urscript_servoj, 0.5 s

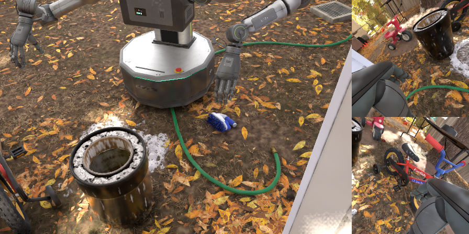R joints 23 63 123 57 -93 35, 567 -451 460, 0 0 -100, 100 0 0, 114, tips 18 -13 147, 25 124 148, 5 125 149, -15 125 145, -33 123 122. L joints -18 94 137 48 -51 59, 429 484 384, 0 0 -100, -100 0 0, 114, tips 18 13 147, 25 -124 148, 5 -124 149, -15 -125 145, -33 -123 122. Torso joints 148. Camera 1436 763 1205, -65 -34 -68, -40 91 -7
servoj([0.4078, 1.0944, 2.1482, 0.9907, -1.6283, 0.6126]) # right
rq_move(0) # right
set_thumb([0.018, -0.013, 0.147]) # right
set_index([0.025, 0.124, 0.148]) # right
set_middle([0.005, 0.125, 0.149]) # right
set_ring([-0.015, 0.125, 0.145]) # right
set_little([-0.033, 0.123, 0.122]) # right
servoj([-0.3106, 1.6402, 2.3879, 0.8463, -0.8899, 1.0217]) # left
rq_move(0) # left
set_thumb([0.018, 0.013, 0.147]) # left
set_index([0.025, -0.124, 0.148]) # left
set_middle([0.005, -0.124, 0.149]) # left
set_ring([-0.015, -0.125, 0.145]) # left
set_little([-0.033, -0.123, 0.122]) # left
set_torso([0.148])

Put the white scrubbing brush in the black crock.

servoj([0.4101, 1.0937, 2.1473, 0.9910, -1.6305, 0.6121]) # right
servoj([-0.3140, 1.6499, 2.3866, 0.8466, -0.8819, 1.0275]) # left
set_torso([0.094])
